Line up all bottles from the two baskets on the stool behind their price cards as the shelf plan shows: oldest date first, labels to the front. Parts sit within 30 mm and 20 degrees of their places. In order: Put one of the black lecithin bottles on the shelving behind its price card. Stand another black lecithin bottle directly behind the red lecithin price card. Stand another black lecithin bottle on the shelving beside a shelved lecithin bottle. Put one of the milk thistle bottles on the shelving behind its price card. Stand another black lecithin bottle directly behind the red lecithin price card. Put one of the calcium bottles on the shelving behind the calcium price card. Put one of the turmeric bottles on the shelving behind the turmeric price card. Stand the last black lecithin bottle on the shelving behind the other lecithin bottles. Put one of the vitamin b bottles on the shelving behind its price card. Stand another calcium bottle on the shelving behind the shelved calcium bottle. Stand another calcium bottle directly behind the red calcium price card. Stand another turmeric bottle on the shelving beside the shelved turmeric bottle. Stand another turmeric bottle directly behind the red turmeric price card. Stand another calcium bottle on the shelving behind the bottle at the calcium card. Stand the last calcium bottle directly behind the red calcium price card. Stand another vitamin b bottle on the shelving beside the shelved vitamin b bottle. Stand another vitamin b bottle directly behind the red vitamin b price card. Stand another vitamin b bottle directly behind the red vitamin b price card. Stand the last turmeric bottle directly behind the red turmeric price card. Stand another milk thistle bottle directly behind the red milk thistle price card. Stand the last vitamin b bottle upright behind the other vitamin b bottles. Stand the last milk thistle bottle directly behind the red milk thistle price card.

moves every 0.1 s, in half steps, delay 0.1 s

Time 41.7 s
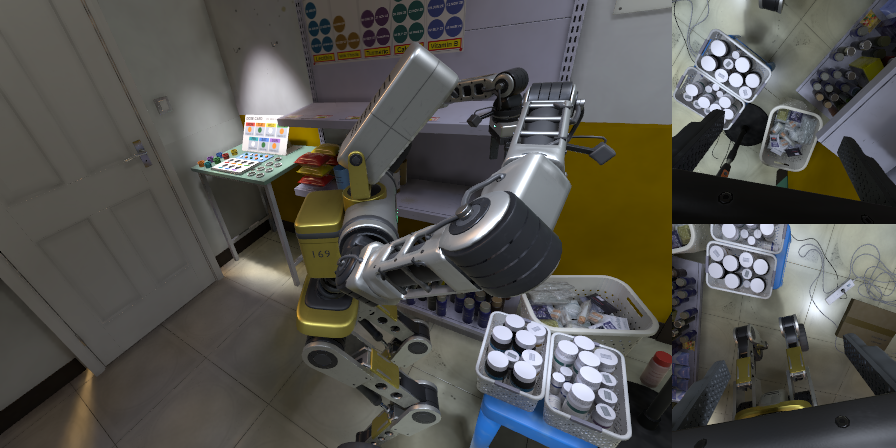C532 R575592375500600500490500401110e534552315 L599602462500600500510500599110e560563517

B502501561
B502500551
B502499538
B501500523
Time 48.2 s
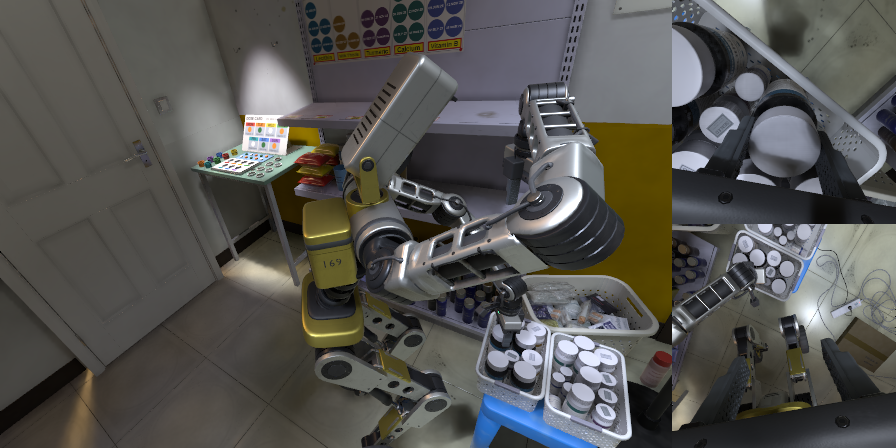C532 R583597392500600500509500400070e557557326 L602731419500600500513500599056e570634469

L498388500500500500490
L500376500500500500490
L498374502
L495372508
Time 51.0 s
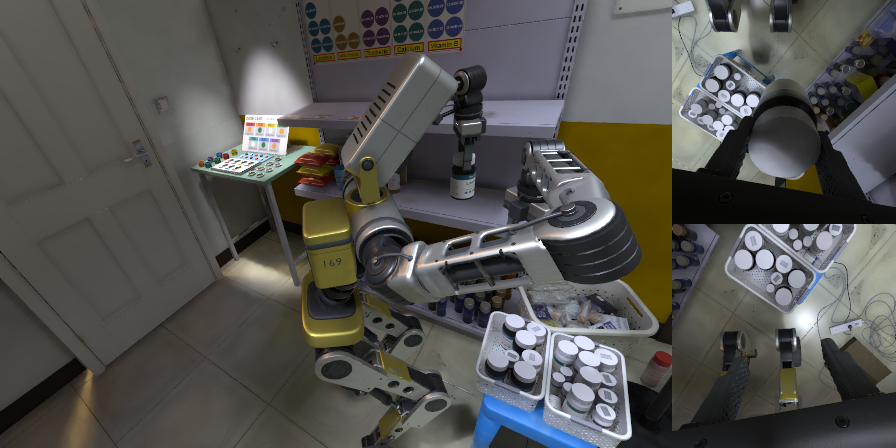C532 R592631398499600500531500405070e569569330 L576597460500600500512500599056e544564521

R535622519500476498500e544554525
R535622521502476500500e542556529
R537624521502476500500e540560533
R537622521500476498500e537564537
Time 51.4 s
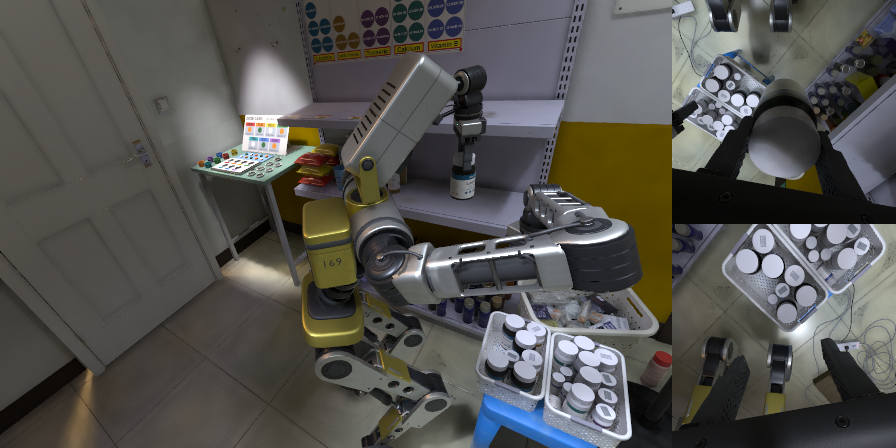C532 R599657402499600500548500412070e578581337 L576597460501600500512500599056e544563521

R535622521500478498500e535570541
R535622519500478498500e529570540
R537624519500476498500e525576544
R537624521500476498500e520578550
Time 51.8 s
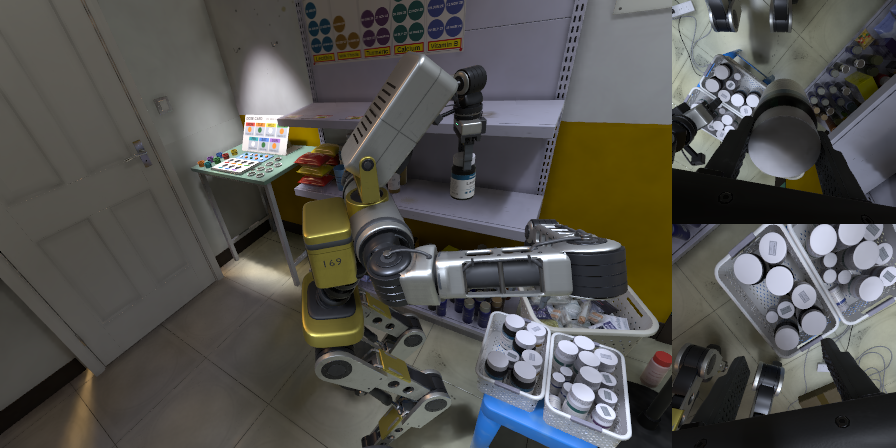C532 R607684407499600500562500422070e585597346 L576597460501600500512500599056e544564521

R537624521500476498500e514580551 Le500498498
R537622519502476498500e508586555
R537618517500478500500e500588558
R533604517500480498500
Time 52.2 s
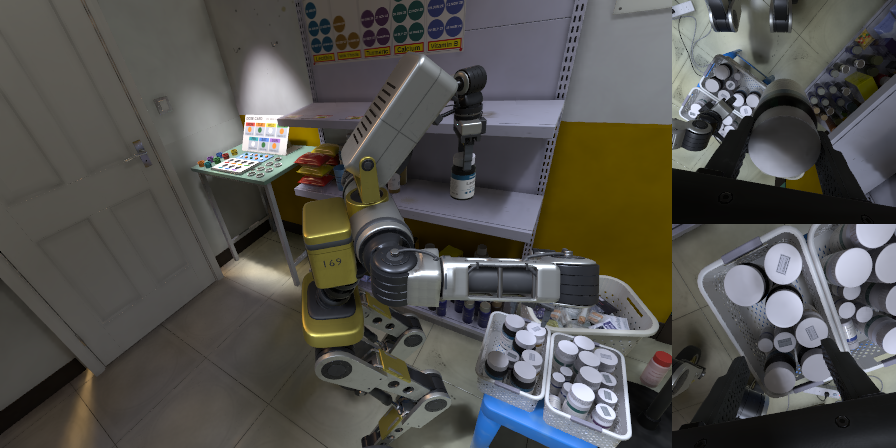C532 R614710411499600499575500434070e586615358 L576597460500600500512500599056e544563521

R525582514500484498500
R516546507
hold
hold
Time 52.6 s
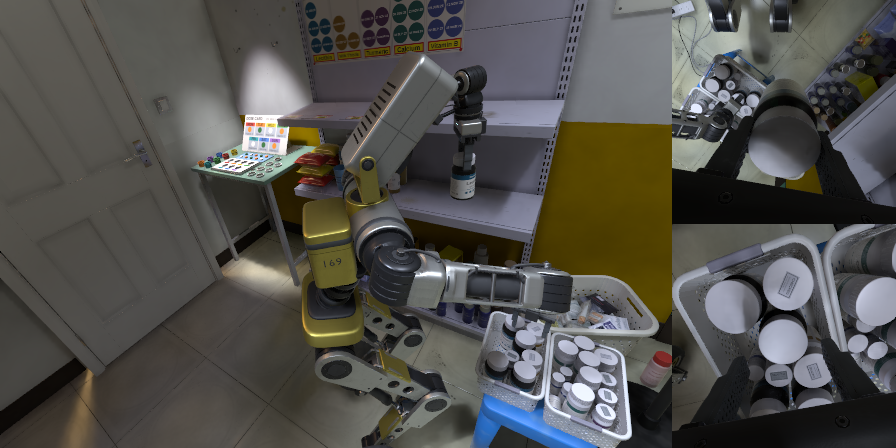C532 R617721413500600500580500440070e584625364 L576597460500600500512500599056e544563521

hold
hold
R500504500
R498524500502494500500
R496548502502490500500
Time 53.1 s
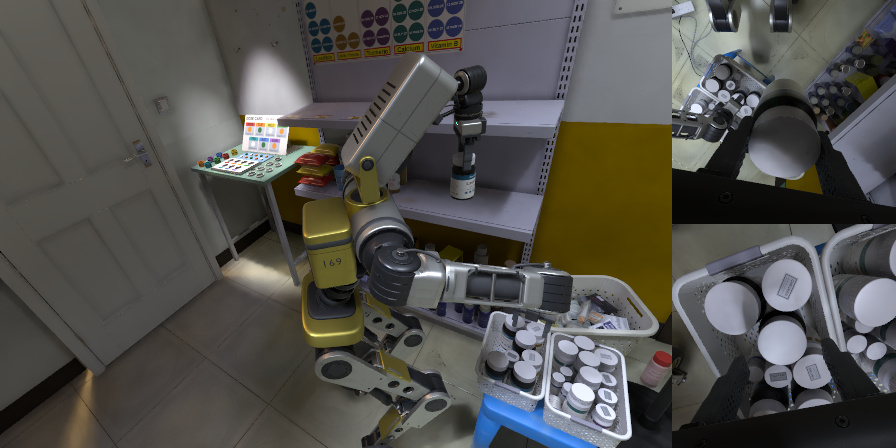C532 R617722413500600500580500440070e584626364 L576597460500600500512500599056e544563521

R498560500
R500558500
R500546500500500498500
R500534502
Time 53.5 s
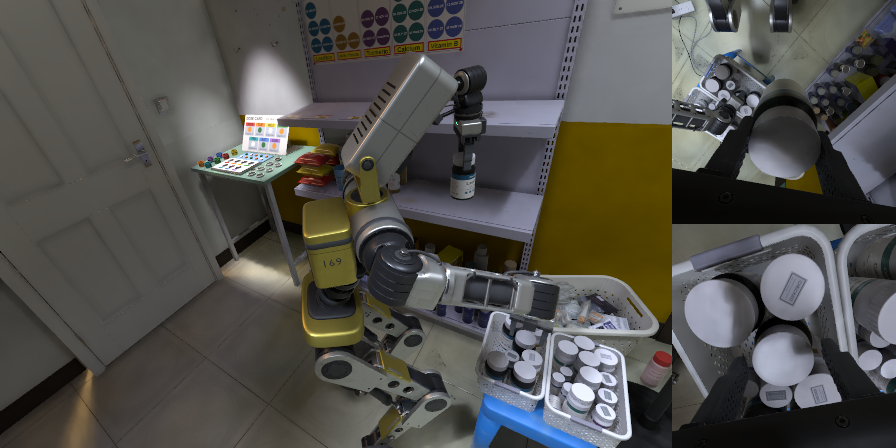C532 R617734413500600500582501443070e580635369 L576597460500600500512500599056e544563521

R500518500
hold
hold
R500500500500500500460
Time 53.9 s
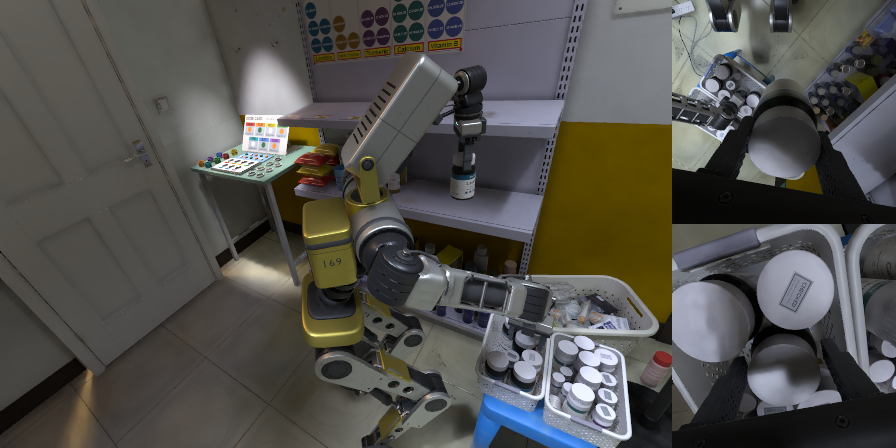C532 R616737413500600500582500443070e579637370 L576597460500600500512500599056e544563521

R500500500500500500460
R500500500500500500460
R500502500500500500490
R500496500500500500490 L500498500500496500500
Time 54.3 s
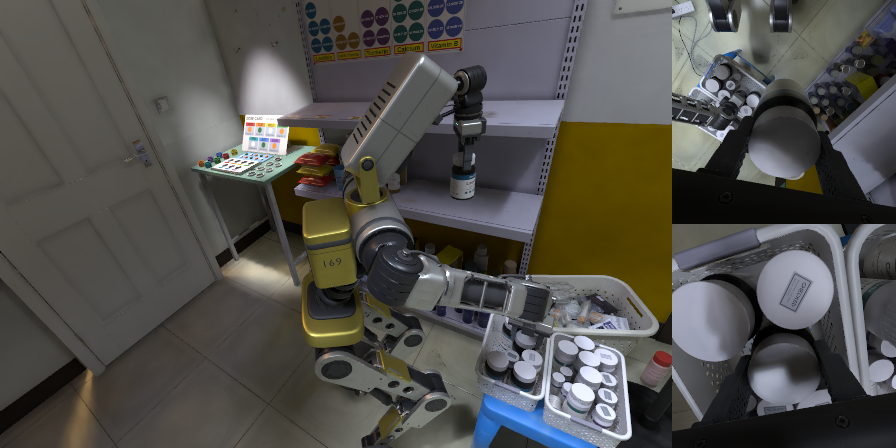C532 R616737413500600500582500443057e579637370 L576597460501600500512500599056e544563521

R500472500500500500490e515472489 L500498500500474500500
R500442500500500500490e524448474 L500498500500448500500
R504404500500500500490e529424460 L498498500500436500500
R502380500500500500490e528410454 L500498500500436500500
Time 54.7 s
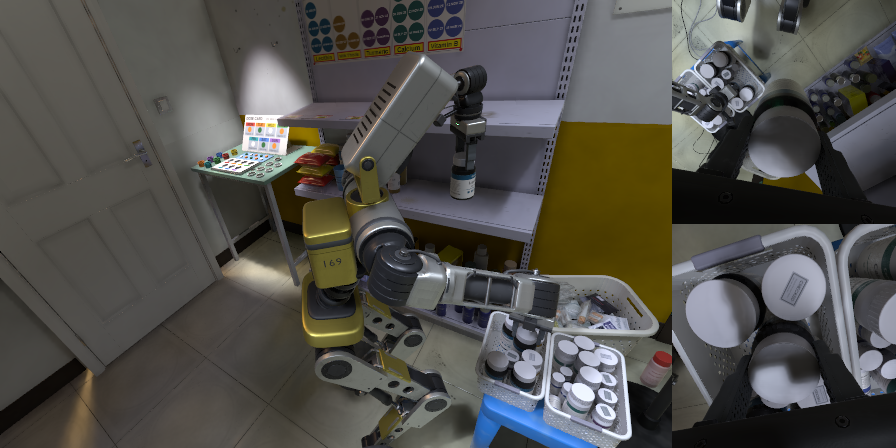C532 R616726413500600500582500443056e584627365 L576597460501600500481500598056e542561521

R500366500e521404455 L500500500500436500500
R496362498e513408457 L500500500500434500500
R492362495e505408458 L498498500500434500500
R485364491e497410458 L498498500500436500500
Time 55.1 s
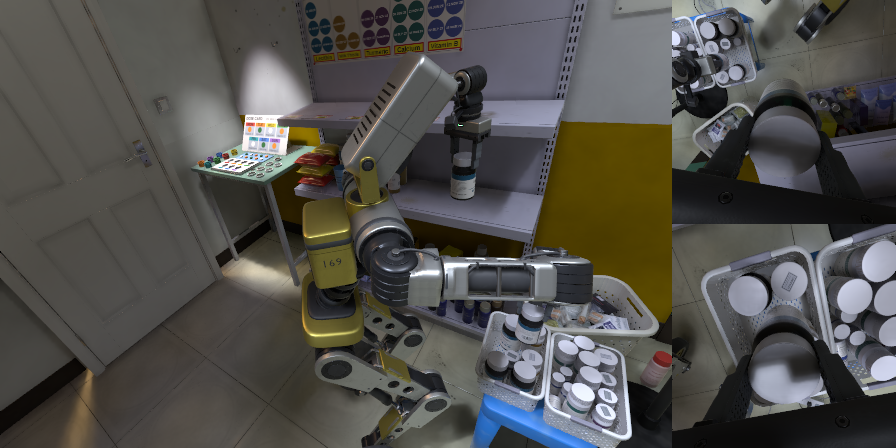C532 R616697412501600500582500443056e587607356 L576597460500600500437500578056e539558520

R475364486e489412453 L500498500500436500500
R467368481e484420453 L500500500500436500500
R463370479e476422450 L500498498498434500500
R460370475 L500498500498434500500
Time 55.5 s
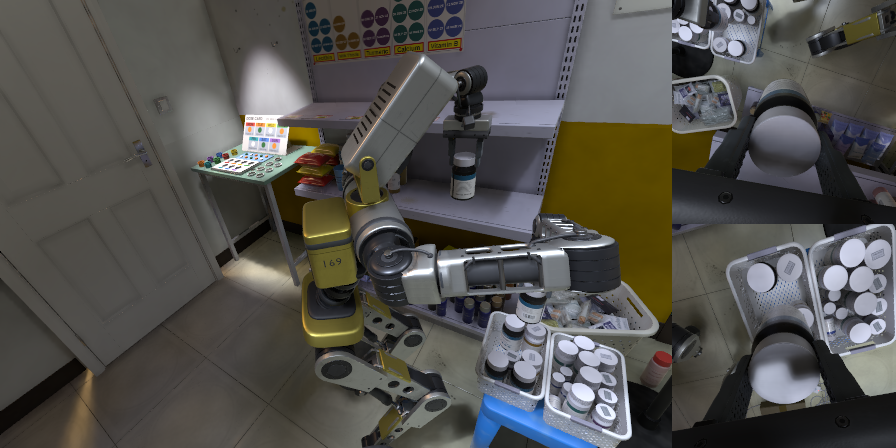C532 R610669409501600501582500443056e584590345 L576597460500600500408500540056e537555519

R458370475 L500498500500436500500
R456372475 L500498500500436500500
R454374472e459438461 L500498500500434500500e483480491
R454374472e455440462 L498498500500434500500
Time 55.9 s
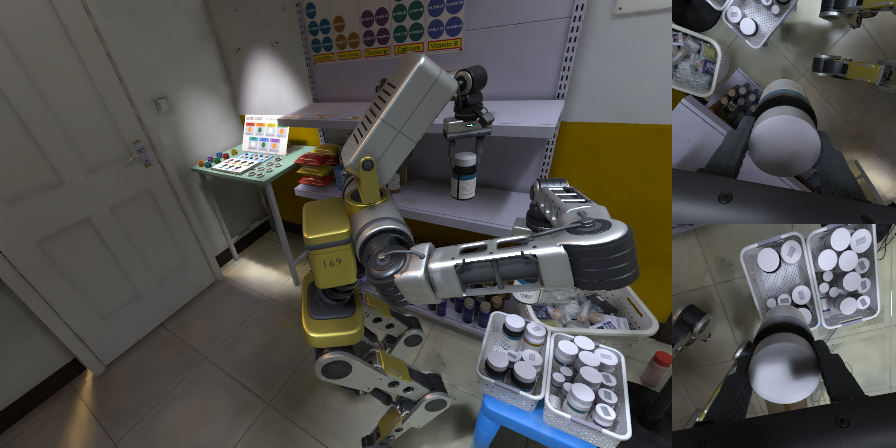C532 R600643403501600500582500443056e576576335 L576597460500600500400500492056e534552518

R452372472e454446466 L498498500500436500500
R452372472e454452470 L500500500500436498500
R454372472e454454476 L500500500500436500500
R454376472e455458481 L500498500500434500500e498498498
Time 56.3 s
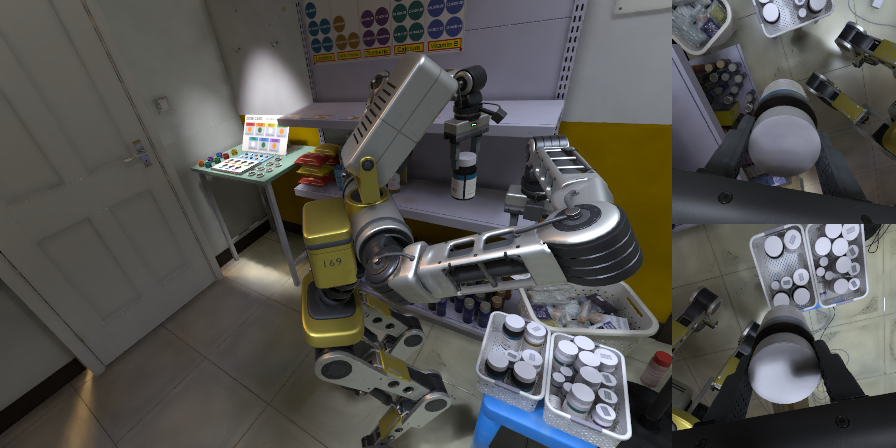C532 R590616397501600500582500443056e566566328 L576597460500600500415500447056e530549515

R458386475e461464487 L500498500500434500500
R463404479500500502500e469470492 L500500500500440500500e506506504
R479442488 L500498500500462500500
R492478495
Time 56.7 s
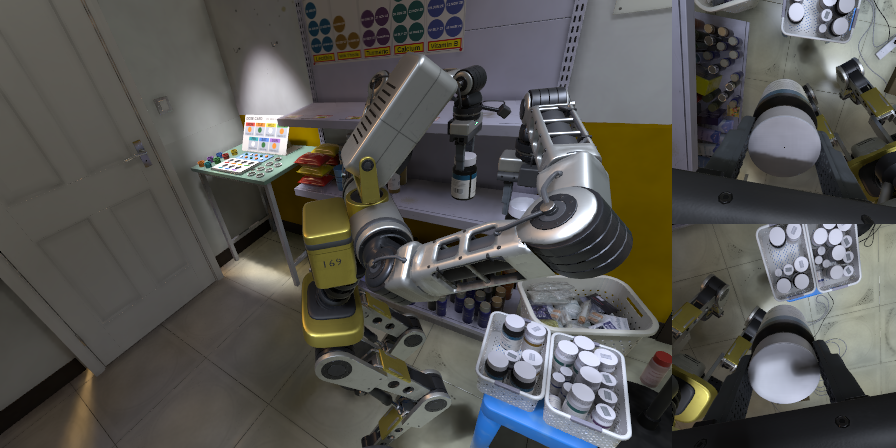C532 R583597392500600500582500443056e560560326 L576597460501600500443500418056e531549516

hold
hold
R500500500500464500500
R502500500500428500500
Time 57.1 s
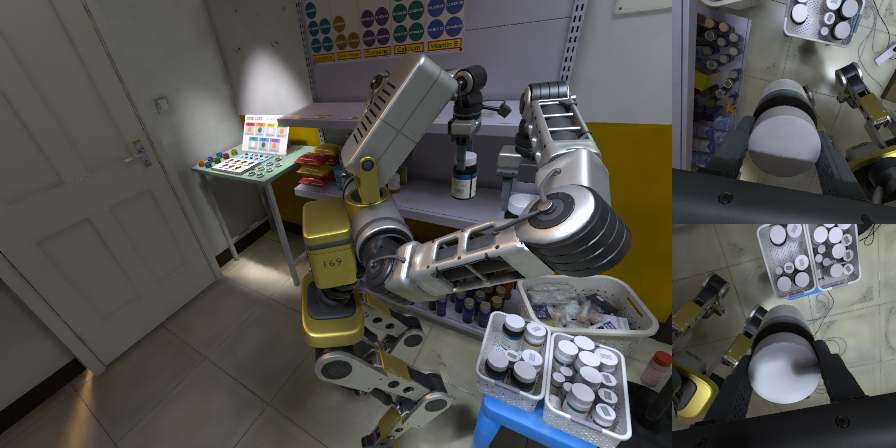C532 R583596392500600500584500445056e560560326 L576597460500600500444500417056e531549516

R502500500500414500500e516516501 L500500500
R500498500500414500500
R498498502500414498500
R500500500500414500500e512514501
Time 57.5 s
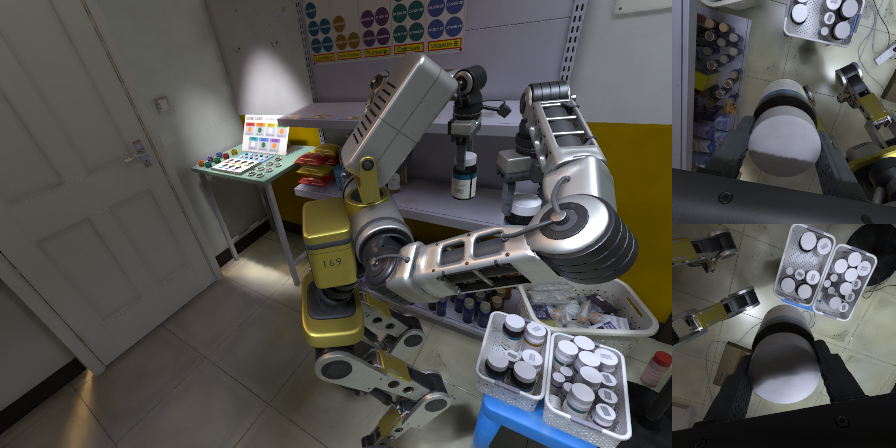C532 R583596392500600500599500513056e564565326 L576597460501600500444500417056e531549516

R500500500500414500500e500500500
R500498500500414500500
R500498500500414500500e498498500
R500498500500414500500e498498500
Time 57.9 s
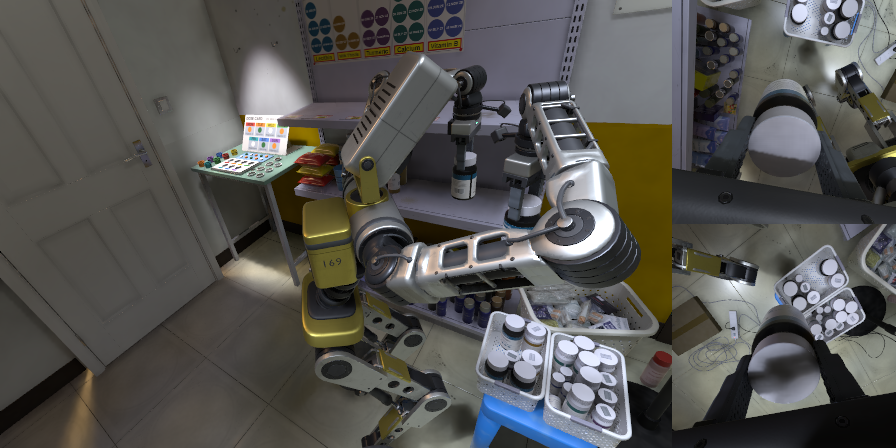C532 R583597392499600500571500570056e565565326 L576597460500600500444500417056e531549516

R498498500500414498500e500500500
R500498500500420500500e498498500
R500498500500450500500
R500498502500480500500
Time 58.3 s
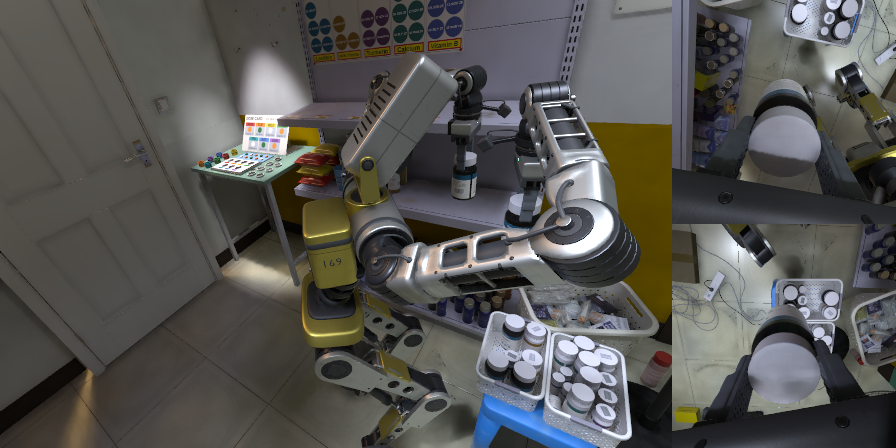C532 R583596392500600500526500597056e564565326 L576597460500600500444500417056e531549516

hold
R500500500
hold
R500492500e498490498 L498492500e502494500
R500478500e498476500 L500478500e502480500
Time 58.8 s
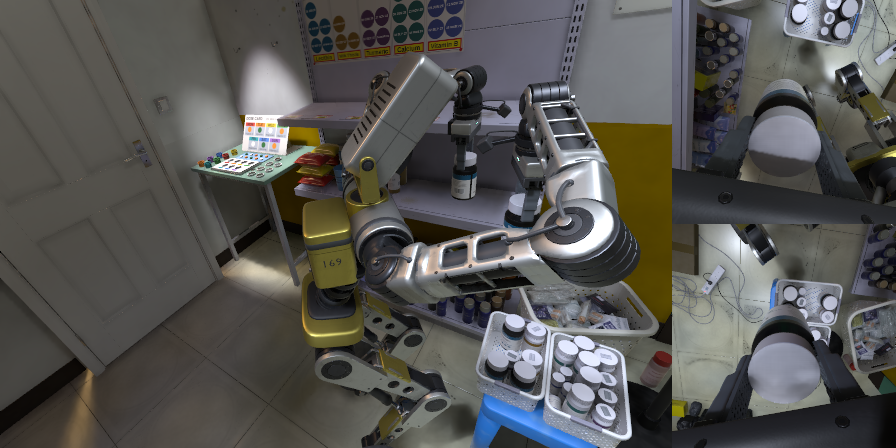C532 R583596392500600500524500597056e564565327 L576596460500600500444500417056e531549516

R500462500e498464500 L500464500e502466500
R498452500e500458500 L500452500e500458498
R498446500e500454502 L500446500e500456498
R500450500e500454502 L498448500e498456498
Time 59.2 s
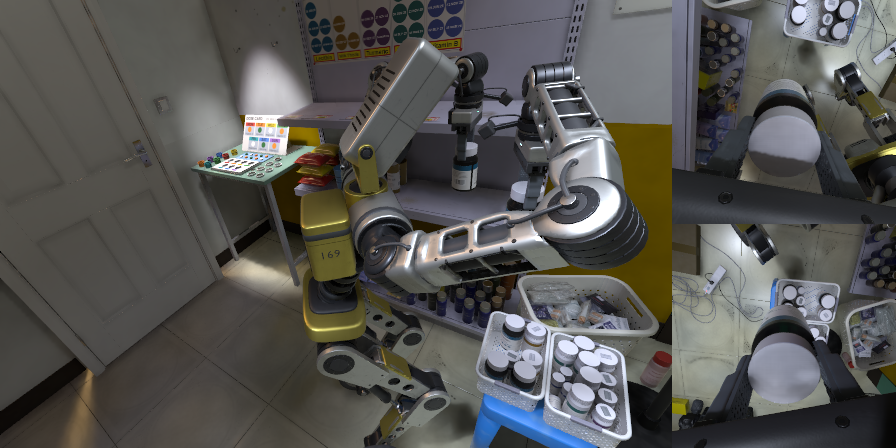C532 R583588392500600500524500597056e564558327 L576588460500600500444500417056e531543516

R500456500e500456500 L498456500e500458498
R500458500e500458500 L500458500e500458500
R500458500e500458498 L500458500e500458500
R500456500e500458500 L500456500e500456500
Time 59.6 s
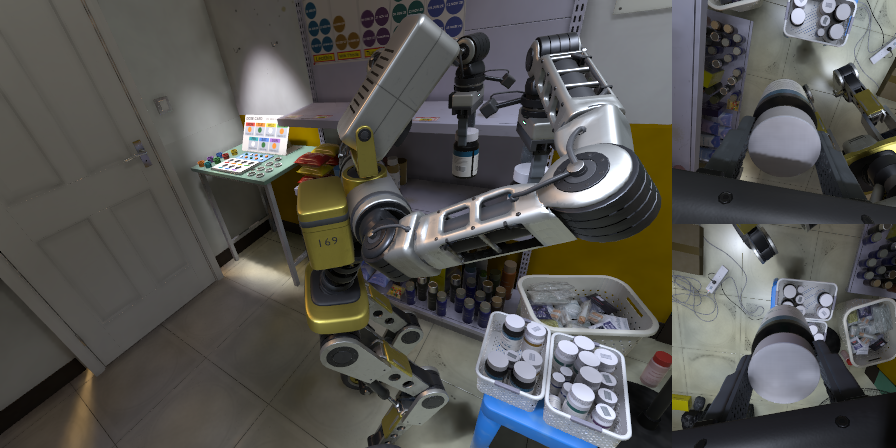C532 R583577392500600500524500597056e564547327 L576578460500600500444500417056e531532516

R500456500e500458500 L500456500e500456500
R500456500e500456500 L500456500e500456500
R500458500e498456500 L500456500e500456500
R498460500e500458498 L500460500e500458500
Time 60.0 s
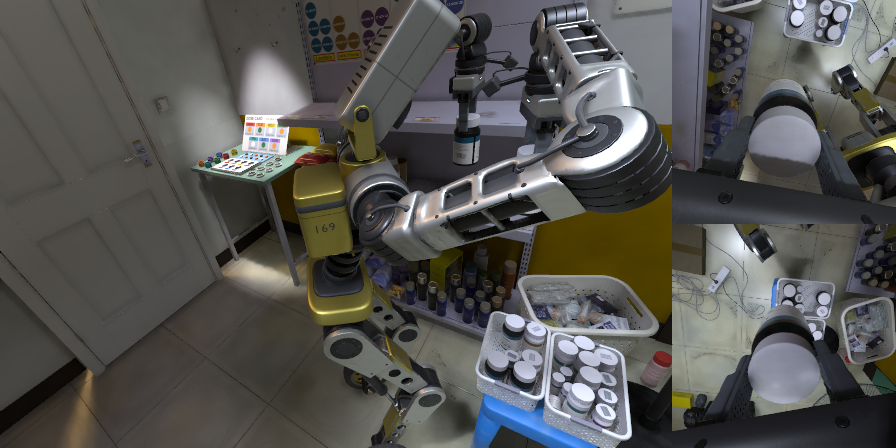C532 R583568392500600500524500597056e564537327 L576568460500600500444500417056e531522516

R498470500e500464496 L500470500e502460502
R500484500e500478496 L500486500e502476502
hold
hold
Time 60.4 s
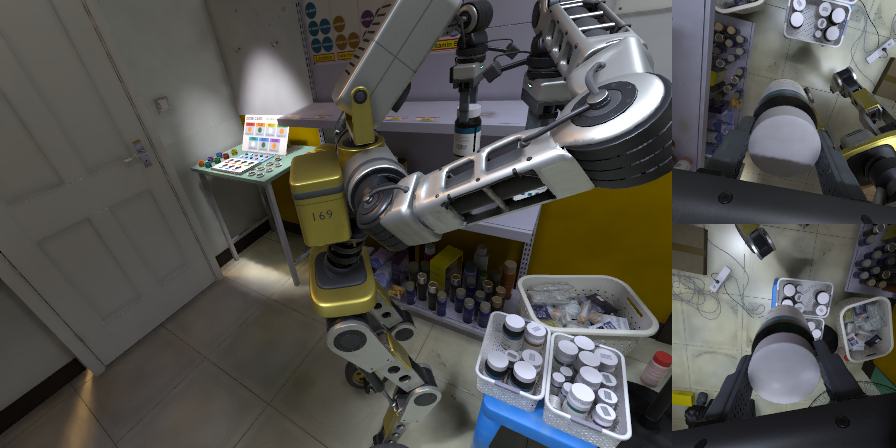C532 R583564392500600500524500597056e564532326 L576565460500600500444500417056e531517516

hold
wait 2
B500500502
B499500507
B498500514
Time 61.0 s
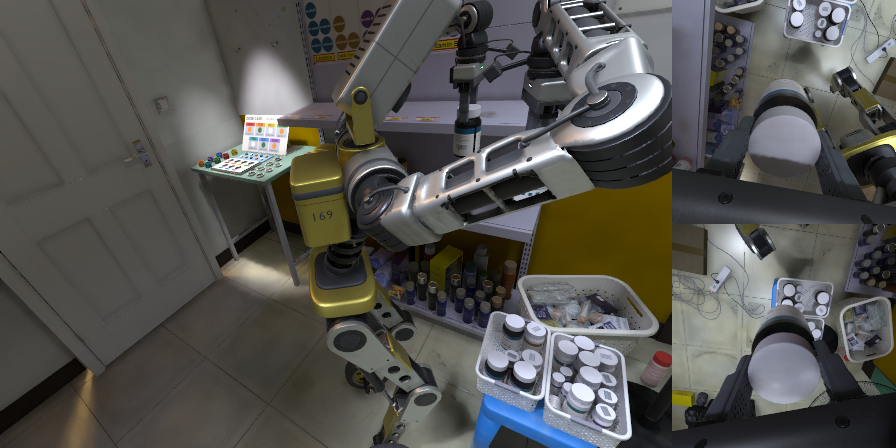C532 R583564392500600500524500597056e564532327 L576565460500600500444500417056e531517516

B498500522
L498498502 B498500529
B497500535
L500498502500498500500 B496500541
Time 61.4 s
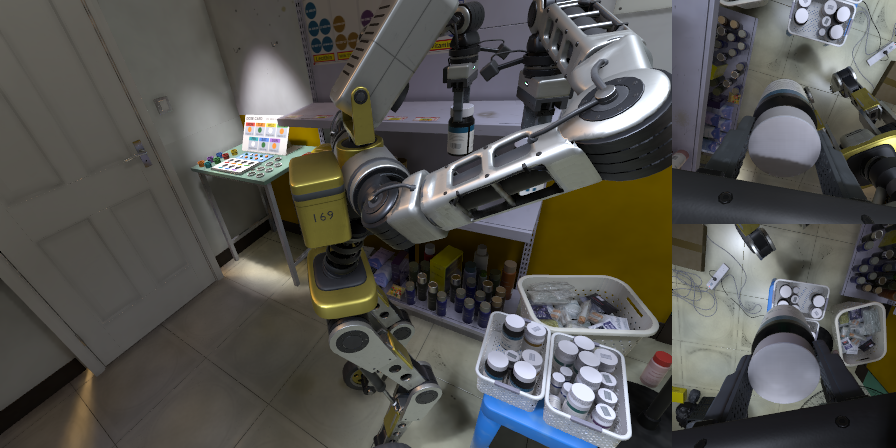C532 R584564397500600500518500598056e569532331 L572565464500600500449500414056e524517518

B495500547
R500498502 L498498500 B494500553
B494499559
B494499564
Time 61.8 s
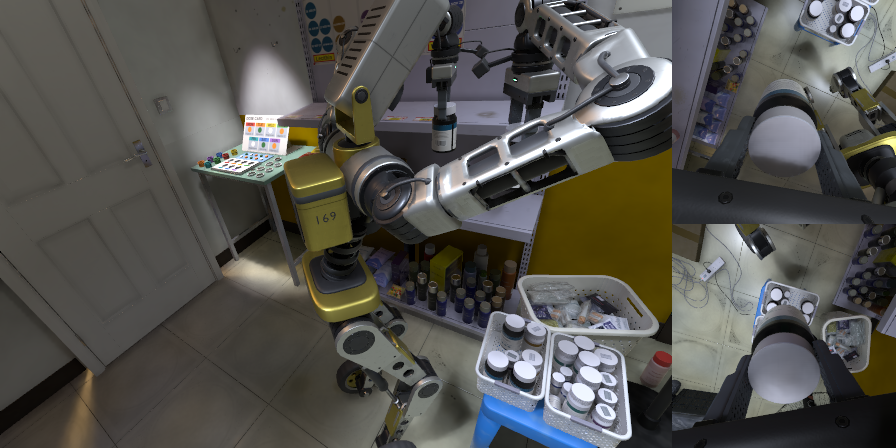C532 R584564410500600500505500600056e578532342 L563565475500600500462500407056e508517521

L500498500 B493500568
B493500572
B493499576
B492499579
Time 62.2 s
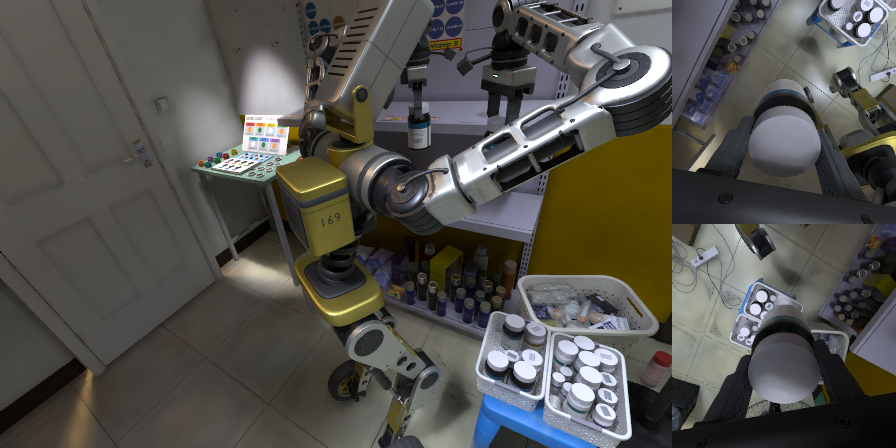C532 R580564430500600500482500598056e592532365 L545565488501600500484500401056e478517520

B492500581
L497498501 B492500583
B492499584
B491499585
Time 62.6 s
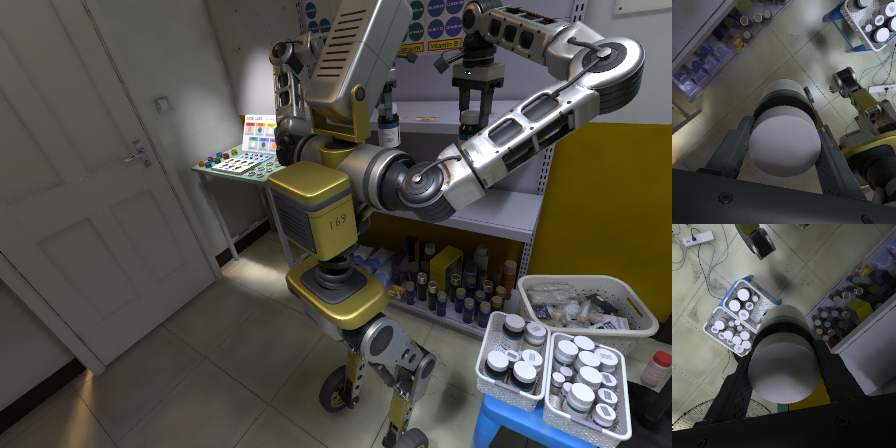C532 R571564450500600500458500591056e598532390 L523565498501600500509500400056e449517512

B491499586
B492499586
B492499584
R500500500 B492500582
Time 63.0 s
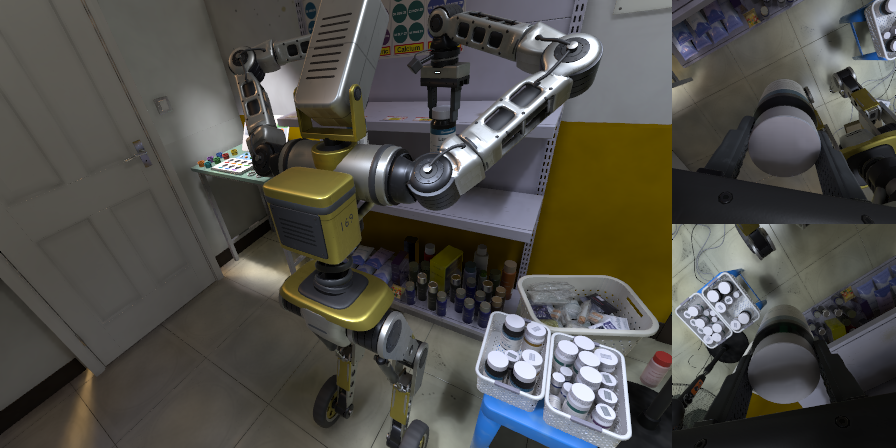C532 R557564467500600500436500577056e598532416 L498564501501600500534500406056e423517496

B492500580
B493500578
B493499575
B493499571
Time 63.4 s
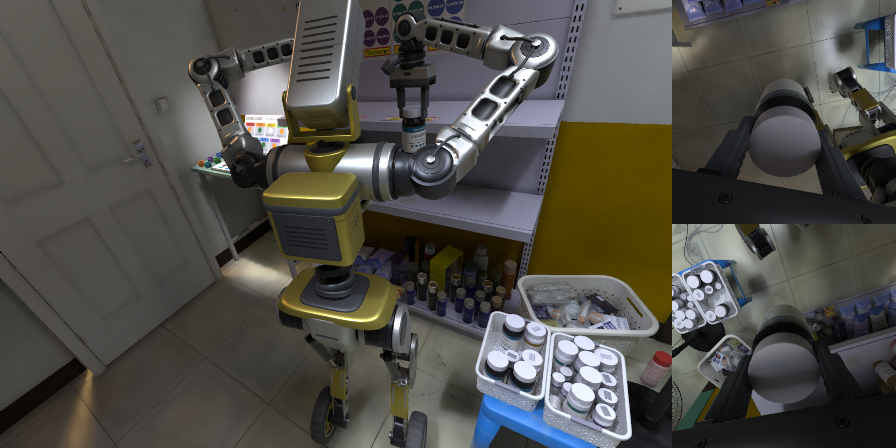C532 R540564480500600500420500560056e593532439 L475564499501600500555500417056e404517477

B493499567
B494500563
B494500557
B495500551
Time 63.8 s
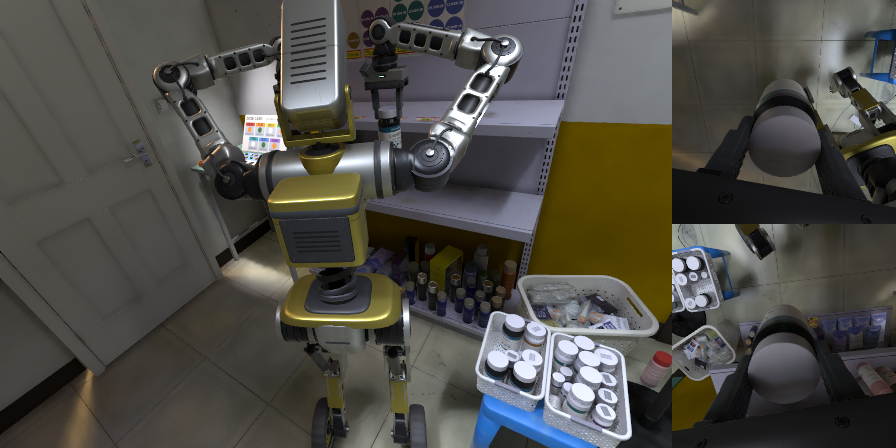C532 R527564486500600500411500545056e587532453 L459564493500600500569500428056e394517462

R502498498 L502498500 B496500546
B496500540
B496500533
B497500527
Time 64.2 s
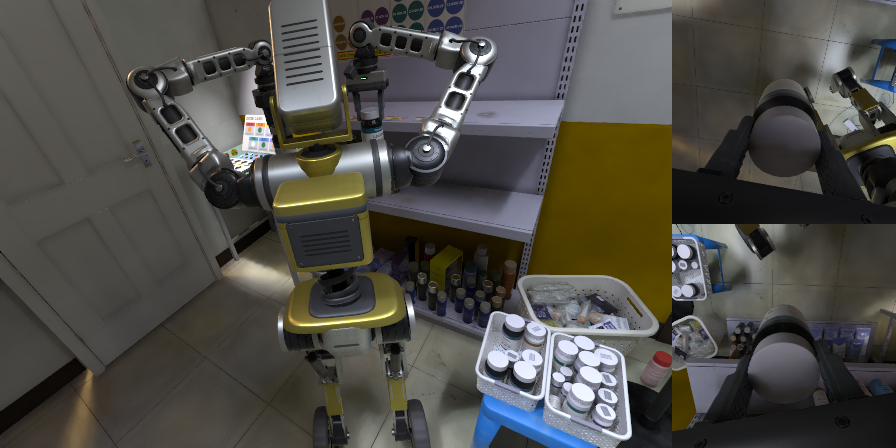C532 R514564490500600500405500531056e577532467 L446564487500600500579500439056e386517445

B498500520
L502500500 B499500513
R502498500
L502498500 B503500503
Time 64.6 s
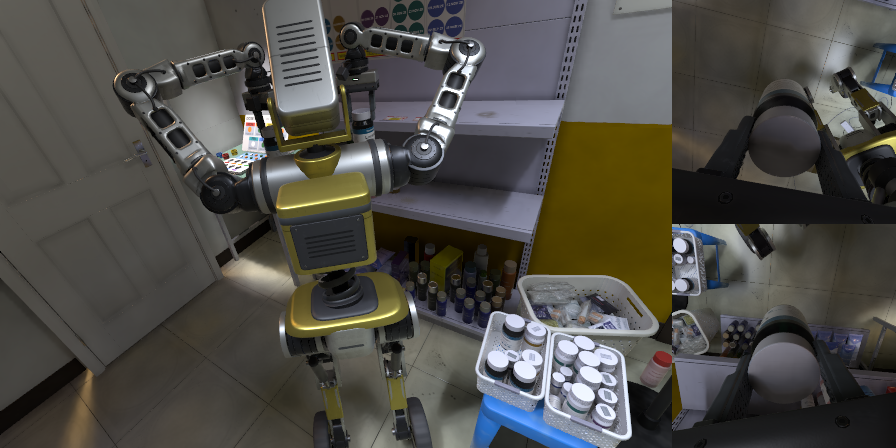C532 R509564490500600500403500526056e575532470 L442565484500600500582500443056e384517440

B510500505
R500500502 B520500509
B529500512
B536500516
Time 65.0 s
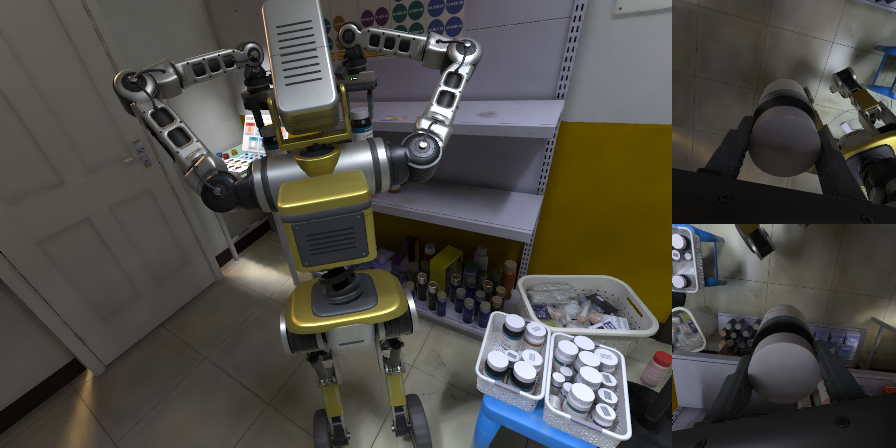C532 R507564496500600500403500524056e573532480 L440564489500600501583500445056e383517445

B543501520
B550501523
L498500502 B557501525
B562502528
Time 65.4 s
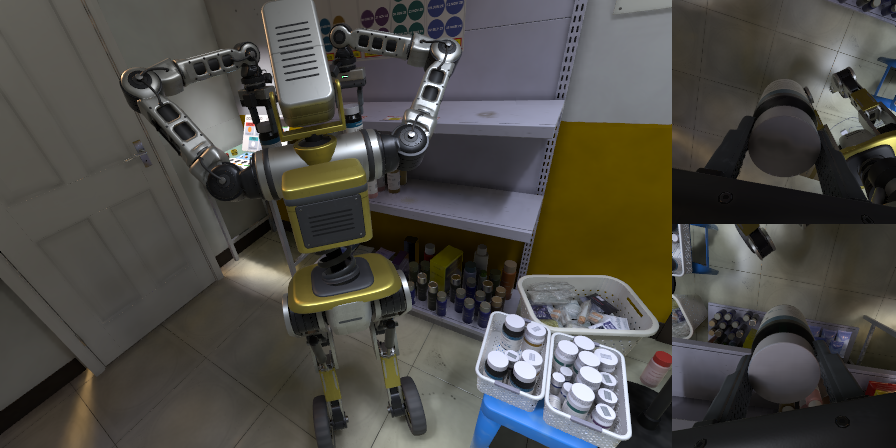C532 R500564517500600500402500518056e565532506 L433564505500600501587500450056e378517460

B566502530
B568502531
B570502531
B571502532
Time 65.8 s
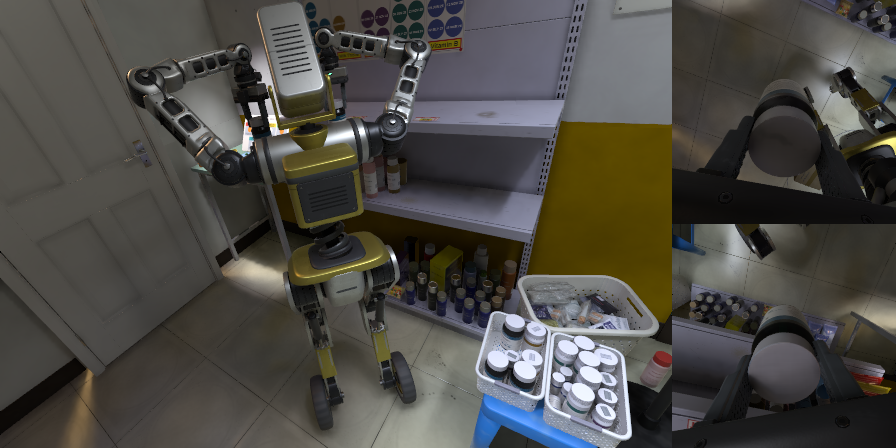C532 R488564543500600500401500510056e555532533 L422564526500600501590500457056e372517474

B571502532
B569502532
B567502530
R499498497 B564502529
